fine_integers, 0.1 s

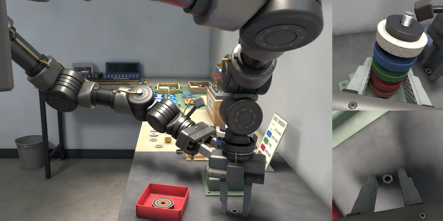R 536 -204 13, 0 0 -100, 66 -75 0, 34. L 612 -87 74, 38 -85 -37, -91 -41 0, 46. Base. Camera 69 -689 384, 50 83 -23, 86 -52 1
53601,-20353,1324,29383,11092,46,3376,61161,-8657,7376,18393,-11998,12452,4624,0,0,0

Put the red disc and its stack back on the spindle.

53627,-20348,1325,29383,11092,40,0,61091,-8612,7356,18396,-12002,12455,6724,1,0,0
